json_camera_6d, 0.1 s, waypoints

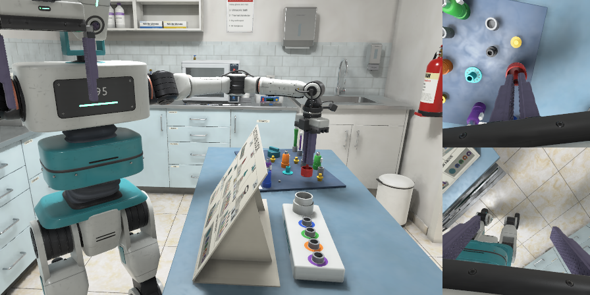R -311 -93 592, -1 95 30, -78 18 -59, 128. L 322 46 1179, -1 95 30, 44 27 -85, 9. Base. Camera 495, 1 -95 -30
{"right": {"position": [-0.311, -0.093, 0.592], "rotation": [0.619, 0.238, -0.748, -0.785, 0.179, -0.593], "gripper": 0.128}, "left": {"position": [0.322, 0.046, 1.179], "rotation": [0.896, -0.126, 0.425, 0.443, 0.271, -0.854], "gripper": 0.009}, "base": [0.000, 0.000, 0.000]}

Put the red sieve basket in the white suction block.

{"right": {"position": [-0.311, -0.093, 0.591], "rotation": [0.619, 0.238, -0.748, -0.785, 0.179, -0.593], "gripper": 0.128}, "left": {"position": [0.320, 0.044, 1.174], "rotation": [0.897, -0.131, 0.423, 0.443, 0.268, -0.855], "gripper": 0.000}, "base": [0.000, 0.000, -0.001]}
